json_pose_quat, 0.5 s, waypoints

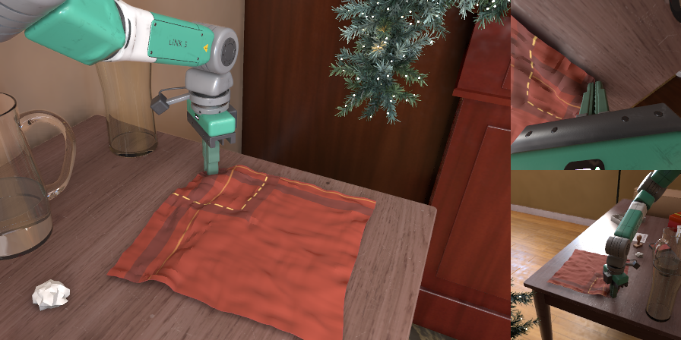R 225 166 13, 0 0 -100, -79 61 0, 2. Base. Camera 587 -455 463, -34 77 -54, 91 42 4
{"arm": {"position": [0.225, 0.166, 0.013], "rotation": [0.000, -0.440, 0.898, 0.002], "gripper": 0.002}, "base": [0.000, 0.000, 0.000]}

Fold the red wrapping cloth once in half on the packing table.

{"arm": {"position": [0.245, 0.149, 0.033], "rotation": [0.000, -0.485, 0.875, 0.002]}}
